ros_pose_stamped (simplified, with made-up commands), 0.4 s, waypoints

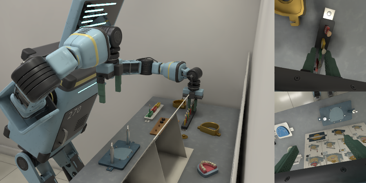R 340 -135 334, 0 0 -100, 0 100 0, 110. L 515 521 41, 0 1 -100, 100 2 0, 22. Base. Camera 795 -964 693, -36 86 -35, 92 39 0
right_pose: {position: {x: 0.3395, y: -0.1351, z: 0.3343}, orientation: {x: 0.001, y: 1.000, z: 0.001, w: 0.000}}
right_gripper: {position: 0.1100}
left_pose: {position: {x: 0.5148, y: 0.5207, z: 0.0413}, orientation: {x: -0.701, y: -0.713, z: -0.003, w: 0.003}}
left_gripper: {position: 0.0218}
base: {forward: 0.0000, left: 0.0000, turn_left: 0.000}

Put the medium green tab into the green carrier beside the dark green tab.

right_pose: {position: {x: 0.3396, y: -0.1349, z: 0.3341}, orientation: {x: 0.001, y: 1.000, z: 0.001, w: 0.000}}
left_pose: {position: {x: 0.5148, y: 0.5207, z: 0.0415}, orientation: {x: -0.701, y: -0.713, z: -0.003, w: 0.003}}
left_gripper: {position: 0.0000}
